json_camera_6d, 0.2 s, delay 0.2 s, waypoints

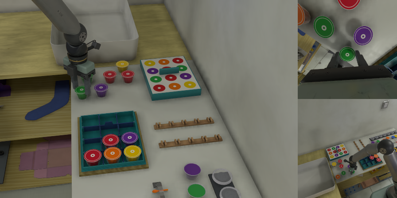R -248 -40 1382, -1 80 60, 82 36 -46, 51. Camera 843, 1 -80 -60
{"arm": {"position": [-0.248, -0.040, 1.382], "rotation": [0.579, -0.484, 0.656, 0.815, 0.357, -0.456], "gripper": 0.051}}

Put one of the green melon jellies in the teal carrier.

{"arm": {"position": [-0.247, -0.055, 1.371], "rotation": [0.582, -0.486, 0.652, 0.813, 0.356, -0.460], "gripper": 0.049}}
